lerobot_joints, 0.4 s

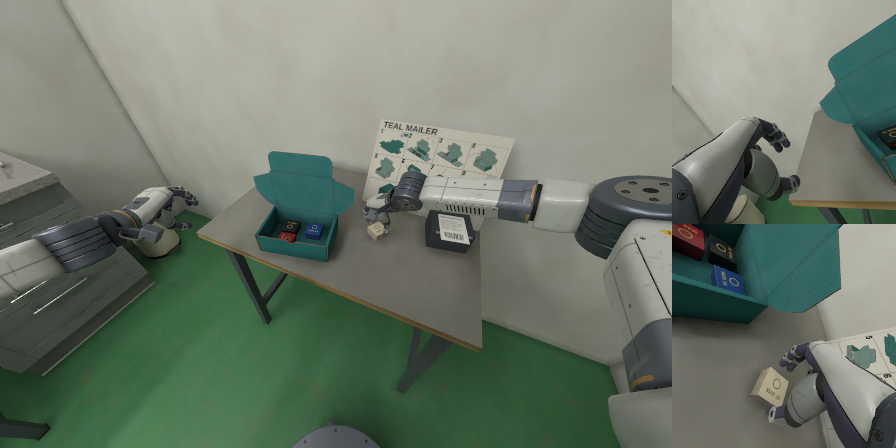R joints 94 36 -109 89 64 -44 34, 657 -139 849, 9 -15 -98, 85 53 -1, 62, tips 15 9 125, 24 86 126, 6 86 125, -10 40 65, -21 39 59. L joints 82 89 -91 121 20 -28 77, 569 370 973, 55 -12 -82, -83 1 -56, 43, tips 15 -18 125, 24 -76 126, 6 -76 126, -10 -40 67, -22 -39 59. Torso joints 625. Base. Head 0 43. Camera 133 0 1342, 73 0 -68, -1 -100 0
{"right_j1.pos": 93.7, "right_j2.pos": 35.7, "right_j3.pos": -109.3, "right_j4.pos": 89.2, "right_j5.pos": 63.8, "right_j6.pos": -44.0, "right_j7.pos": 33.6, "right_grip.pos": 64, "right_thumb_x.pos": 15.1, "right_thumb_y.pos": 9.4, "right_thumb_z.pos": 124.7, "right_index_x.pos": 23.6, "right_index_y.pos": 86.1, "right_index_z.pos": 125.5, "right_middle_x.pos": 6.5, "right_middle_y.pos": 86.4, "right_middle_z.pos": 125.4, "right_ring_x.pos": -10.1, "right_ring_y.pos": 40.3, "right_ring_z.pos": 65.3, "right_little_x.pos": -21.4, "right_little_y.pos": 39.5, "right_little_z.pos": 59.3, "left_j1.pos": 81.7, "left_j2.pos": 88.5, "left_j3.pos": -91.3, "left_j4.pos": 120.9, "left_j5.pos": 20.1, "left_j6.pos": -27.8, "left_j7.pos": 77.1, "left_grip.pos": 45, "left_thumb_x.pos": 15.2, "left_thumb_y.pos": -17.6, "left_thumb_z.pos": 124.6, "left_index_x.pos": 23.6, "left_index_y.pos": -75.9, "left_index_z.pos": 125.5, "left_middle_x.pos": 6.4, "left_middle_y.pos": -76.3, "left_middle_z.pos": 125.6, "left_ring_x.pos": -10.1, "left_ring_y.pos": -40.5, "left_ring_z.pos": 66.5, "left_little_x.pos": -21.5, "left_little_y.pos": -38.7, "left_little_z.pos": 59.3, "t1.pos": 625.3, "forward.pos": 0.0, "left.pos": 0.0, "turn_left.pos": 0.0, "pan.pos": -0.4, "tilt.pos": 43.2}

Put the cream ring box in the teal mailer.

{"right_j1.pos": 90.9, "right_j2.pos": 35.2, "right_j3.pos": -109.5, "right_j4.pos": 88.1, "right_j5.pos": 60.8, "right_j6.pos": -42.4, "right_j7.pos": 35.1, "right_grip.pos": 55, "right_thumb_x.pos": 15.1, "right_thumb_y.pos": 12.6, "right_thumb_z.pos": 124.7, "right_index_x.pos": 23.5, "right_index_y.pos": 83.1, "right_index_z.pos": 125.6, "right_middle_x.pos": 6.4, "right_middle_y.pos": 83.5, "right_middle_z.pos": 125.4, "right_ring_x.pos": -10.1, "right_ring_y.pos": 40.2, "right_ring_z.pos": 65.5, "right_little_x.pos": -21.3, "right_little_y.pos": 39.5, "right_little_z.pos": 59.1, "left_j1.pos": 81.7, "left_j2.pos": 88.5, "left_j3.pos": -91.3, "left_j4.pos": 120.9, "left_j5.pos": 20.1, "left_j6.pos": -27.8, "left_j7.pos": 77.1, "left_grip.pos": 45, "left_thumb_x.pos": 15.1, "left_thumb_y.pos": -17.7, "left_thumb_z.pos": 124.6, "left_index_x.pos": 23.5, "left_index_y.pos": -76.0, "left_index_z.pos": 125.5, "left_middle_x.pos": 6.2, "left_middle_y.pos": -77.0, "left_middle_z.pos": 126.1, "left_ring_x.pos": -10.2, "left_ring_y.pos": -40.7, "left_ring_z.pos": 66.5, "left_little_x.pos": -21.3, "left_little_y.pos": -38.6, "left_little_z.pos": 59.3, "t1.pos": 625.4, "forward.pos": -0.1, "left.pos": 0.1, "turn_left.pos": 0.0, "pan.pos": -0.4, "tilt.pos": 43.2}
